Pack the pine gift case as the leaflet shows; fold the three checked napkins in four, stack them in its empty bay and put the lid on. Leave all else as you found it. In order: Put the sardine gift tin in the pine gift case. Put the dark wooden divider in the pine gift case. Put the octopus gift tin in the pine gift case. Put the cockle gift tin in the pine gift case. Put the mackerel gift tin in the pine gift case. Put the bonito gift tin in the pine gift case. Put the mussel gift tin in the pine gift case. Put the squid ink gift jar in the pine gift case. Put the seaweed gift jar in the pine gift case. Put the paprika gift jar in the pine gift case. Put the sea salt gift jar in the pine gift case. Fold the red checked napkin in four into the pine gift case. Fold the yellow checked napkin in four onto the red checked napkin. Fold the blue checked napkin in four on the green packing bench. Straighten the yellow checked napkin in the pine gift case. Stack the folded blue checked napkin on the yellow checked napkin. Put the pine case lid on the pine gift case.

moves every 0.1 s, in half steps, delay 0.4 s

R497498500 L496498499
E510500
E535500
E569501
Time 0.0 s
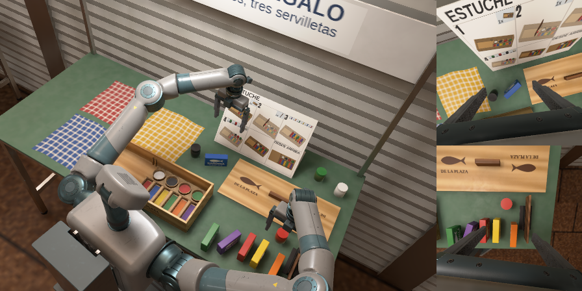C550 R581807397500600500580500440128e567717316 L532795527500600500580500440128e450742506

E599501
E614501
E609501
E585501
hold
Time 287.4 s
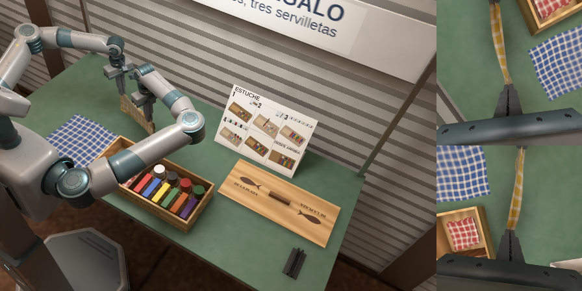C550 R440810541500600500576500565002e490743472 L403810583500600499424499435002e319734573

R411502522498518504500 L441500542499518503500
R411502522497518502500e443498557 L443502541499518503500
R411502522497516502500e440498556 L443500541499518503500
R413502521499516503500e442494551 L443500538501516502500
R413502521499516503500e441500549 L442500539501516502500
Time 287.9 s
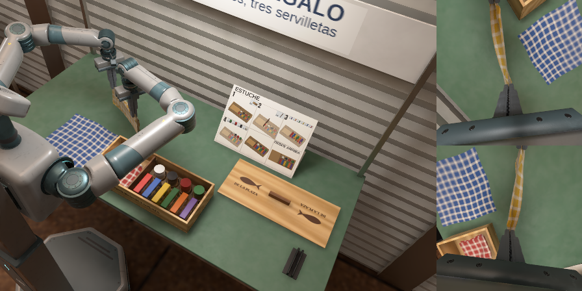C550 R422809546498600499584502555002e480743483 L391809592498600498416497445002e310734574

R414502523499518503500 L443500538501516502500
R414502523499518503500 L443500538499518503500
R414502523499518503500 L447500536500516504500
R417502521499516503500 L449500535500516504500
R423502520499514503500 L453498530501514502500e479500501
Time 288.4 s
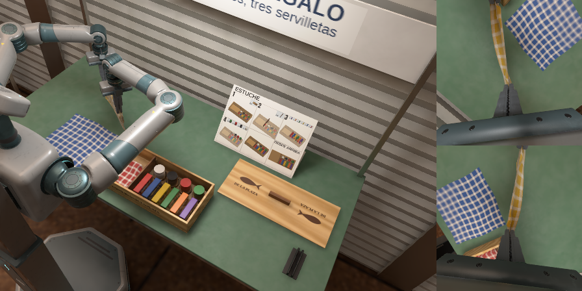C550 R406810550497600498589504545002e469741494 L381810599497600498411496455002e301736575

R431500517499514503500 L458498527501514502500
R444500515501512502500 L465498523501512502500
R453500511501510502500 L471498517501510502500
R466500509 L479498512
R474500504499504503500 L486498508501504502500
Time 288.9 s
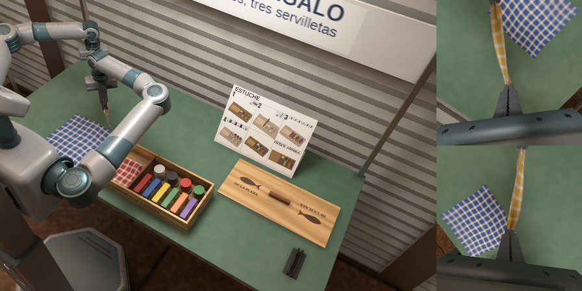C550 R387810556495600498594506533002e456742503 L368811608494600498406494467002e294738575

R484500500 L493498504
hold
L499498498
hold
hold
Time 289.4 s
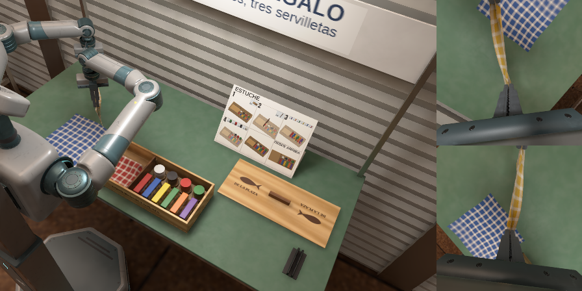C550 R378811559494600498596506527002e448742507 L362811612494600498404493473002e290738575

hold
R505502497 L503500498
R511506498 L509506499
R516514500 L516512500
R522518501 L522518501
R524522502 L524522505501502502500
R525524504 L524524505
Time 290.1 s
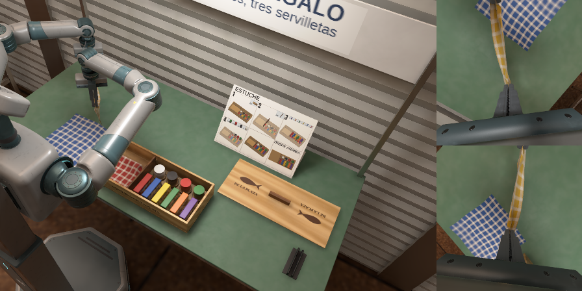C550 R377811559493600498596507527002e448743507 L362811612493600498404493473002e290738575

R527526503499502503500 L525526504499500503500
R527526503e517516493 L526524505
R527526503499500503500 L528524504499500503500
R527526503 L528524504
R528526504499500503500 L526526505
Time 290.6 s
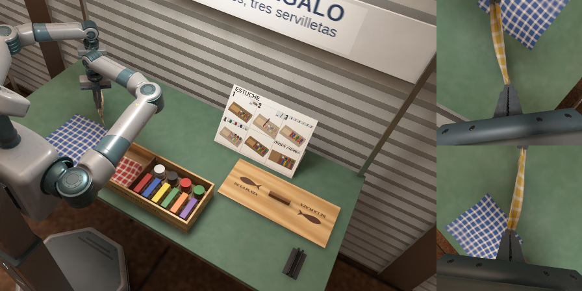C550 R381815560493600498596507527002e450746506 L366815613493600498404492474002e295740576

R528526504 L526526505501500502500
R528526504499500503500 L528526504502500503500
R528526504499500503500 L528526504e550516498
R530526503499500503500 L528526504500500504500e553514495
R530528503499500503500 L528526504
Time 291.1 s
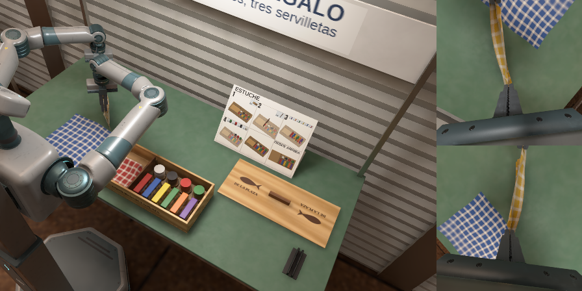C550 R386821562491600498596509527002e454749505 L371821615491600497404491474002e302744576

R530526503499500503500 L528526504
R528526504499500503500 L528526504501500502500
R528526504 L528526504501500502500
R530526503499500503500 L528524504
R530526503 L529524506501500502500
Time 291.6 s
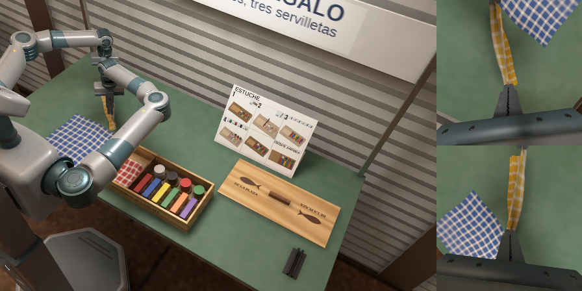C550 R392827563489599497596511526002e457753503 L377826616489599497404488474002e311747576

R531524505 L529524506
R530524503 L529524506501500502500
R531524505 L529524506
R530524503 L529524506
R531524505 L531524505
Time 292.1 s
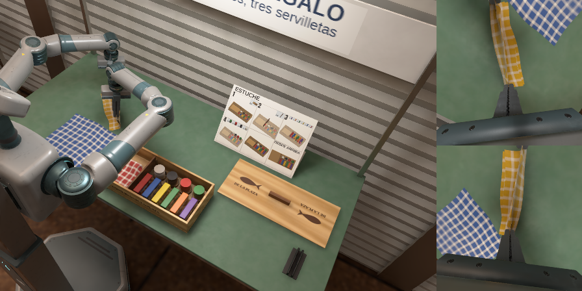C550 R397832565487599496596513526002e460758501 L382832618488599496404487473002e319751575

R533524504 L531522505
R533524504 L531522505
R531522505 L529522506
R528520504 L527520507
R528516504 L526518505
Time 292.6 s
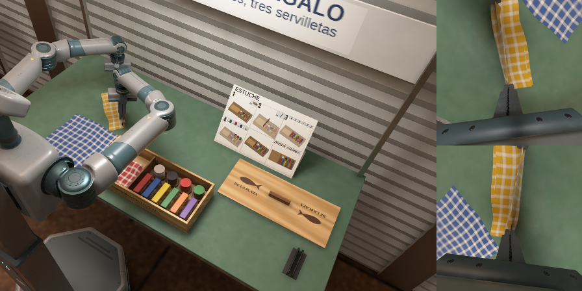C550 R404838567487599496595514526002e462761500 L389838620487599496405486473002e329756573

R525514504 L524514505
R525512504 L524510505
R524512502 L523510503
R522510501 L520508502
R519508500e501502497 L516506500
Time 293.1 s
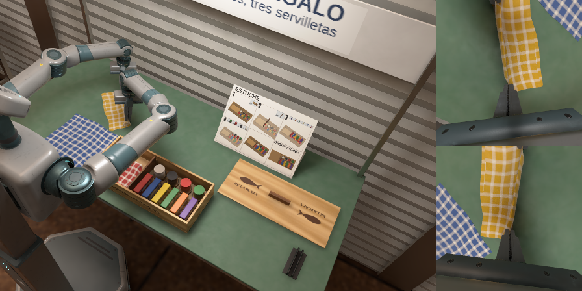C550 R410842568487599497595514526002e464765499 L395843622487599496405486473002e339761569

R513504499
hold
hold
hold
hold
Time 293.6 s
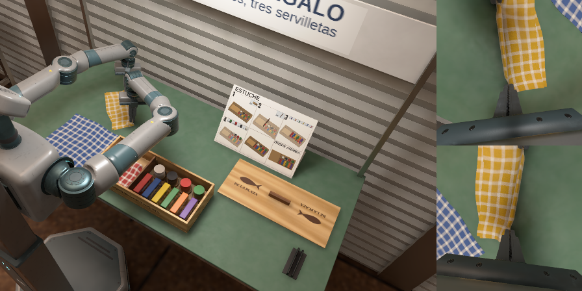C550 R414845570487599497595514526002e465766498 L400845623487599495405486473002e351766563

R502498496501500497512 L498498497502502499512
R503498498501500495522 L501498497503502494522
R506496499503500489500 L502498496504500491500
R505496501504500486510 L502494496505500488510
R505496501504500486500 L504494495504500486500
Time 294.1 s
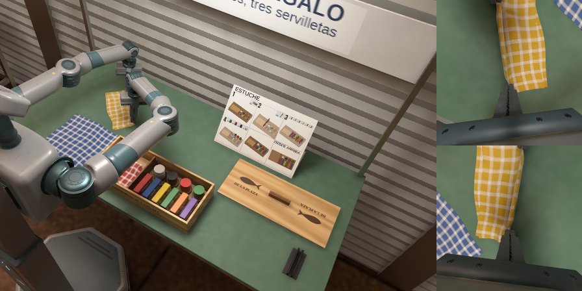C550 R415845570487599497596514526002e465766498 L401845623487599496405486473002e354767562

R510496501504500486511 L507494496503500485511
R510496501505500488500 L509494495504500486500
R509494499503500489500 L507494496502500487500
R503490498 L504488495502500492500
R502480499 L501480497
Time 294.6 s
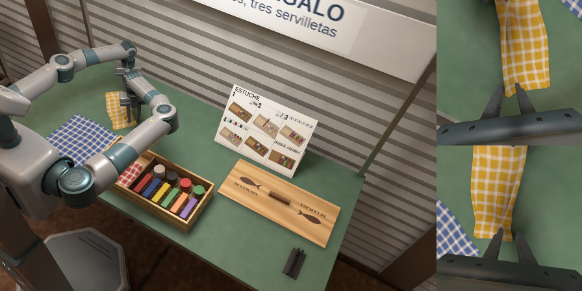C550 R417845570493600498596507526034e464764499 L402845624492600498404492474034e346764566

R501466497 L498464497
R501452497 L498452497e511474498
R501442497 L500442496
R499440498 L500440496
R498450497 L500448496
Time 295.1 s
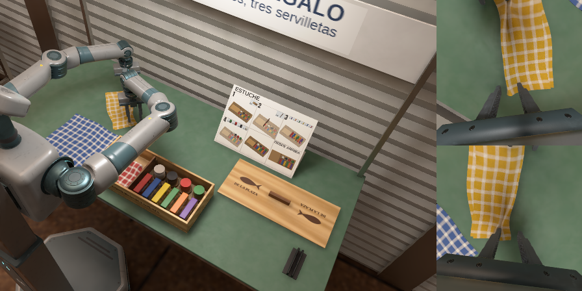C550 R418844571500600500596500526045e463762499 L404844624500600500404500474045e338762570

R500462496 L498462497
R501478497 L498478497
hold
hold
hold
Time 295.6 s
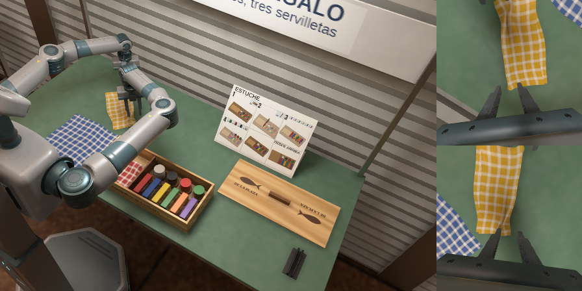C550 R418834571500600500596500526045e464756499 L404834624500600500404500474045e337756570

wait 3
R500498496 L499496494
hold
L499496494
hold
R501498497
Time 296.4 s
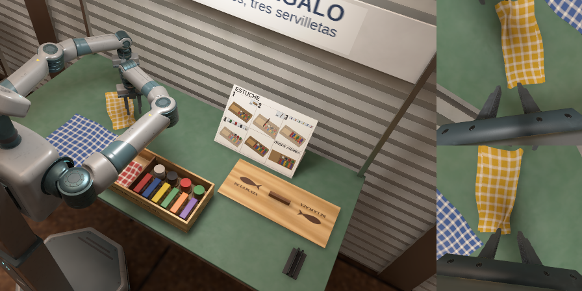C550 R418831571500600500596500526045e464755499 L404831624500600500404500474045e337754570

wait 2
R502498499500496500495 L494498494500496500495
R504496500500492500500e497498502 L490496492500492500500
R507496500500486500500e497496502 L481496488500486500500
R508496502502480499500 L474494483500480500500
R512496505502474499500 L463496477500474500500
R514494508502468499500 L459494473500466500500
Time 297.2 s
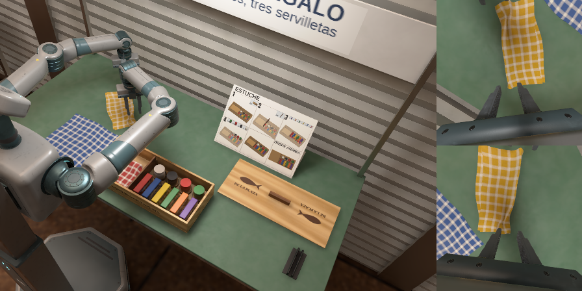C550 R419831570500600500596500527040e464755499 L404831624500600500404500473045e336754570

R516492511500462500500 L454494469500462500500
R515494514500458500500 L454494465500458500500
R515494517500456500500 L452492461500456500500e440482512
R511494519500456500500 L453492460497456499500e445480509
R509492520500456500500 L457492458497456499500e448484507
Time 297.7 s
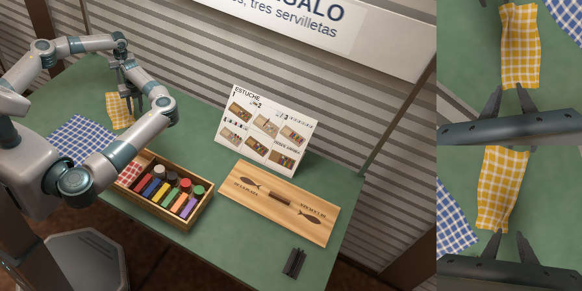C550 R421831572500600501591500541040e464754498 L398831621500600501409500459040e327752573

R505494520502456499500 L458494457497456499500e450490506
R504494523502456499500 L462494455500456500500e456490505
R503496524502456499500 L464496454500456500500e458492504
R501496525500456500500 L468496454498456501500e466490501
R496498525500456500500 L471496454498456501500
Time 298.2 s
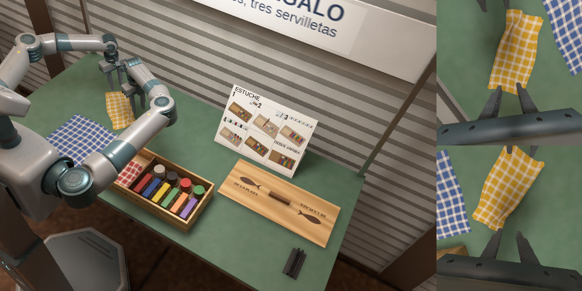C550 R423830576500600500575500566040e463754500 L389830614500600501425501434040e313748576

R494500529502456499500 L476498456498456501500
R489502529502456499500 L479500457500456500500
R486502531502456499500 L485502458500456500500
R483504531502456499500 L486504457500456500500
R479506531502456499500 L492506458498456501500
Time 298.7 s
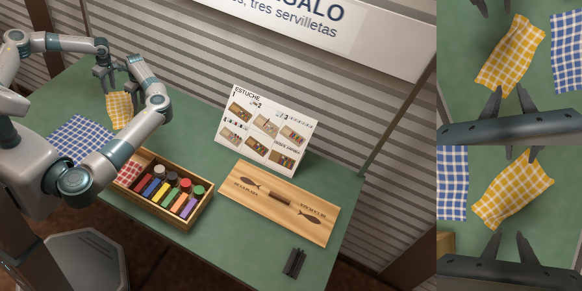C550 R424829581500600500550500586040e458755503 L382829605500600501450501414040e303744576

R476508530502456499500 L494508462498456501500e500500500
R473508530502456499500 L499510463498456501500e502496499
R471508526500456500500 L500510465500456500500
R470510524500458500500 L501510467500458500500
R469512523502458499500 L503512470500458500500
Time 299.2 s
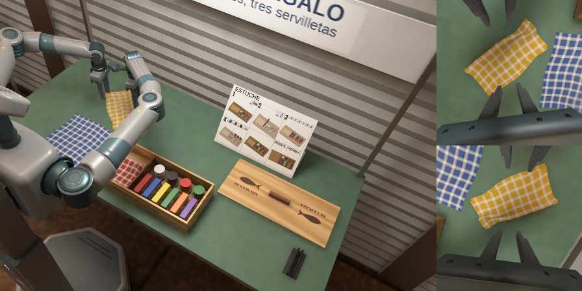C550 R421830588500600500521500598040e450757507 L379830597500600501479501402040e298743576

R470518520502462499500 L504516475500462500500
R472522516502466499500 L506524478500466500500
R482532508500476500500 L504532484500476500500
R489538502 L503540489
R496538498 L501536495
